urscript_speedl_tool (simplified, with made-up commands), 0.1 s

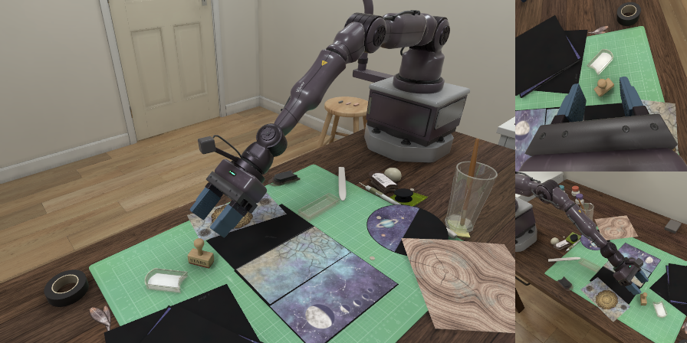R -92 405 522, -62 59 -52, -64 0 77, 56. Camera 496, -1 51 86, 100 2 0

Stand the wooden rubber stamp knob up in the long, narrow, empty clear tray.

speedl(in_tool([0.000, 0.000, 0.000, 0.00, 0.00, 0.00]), a=5)
rq_move(103)
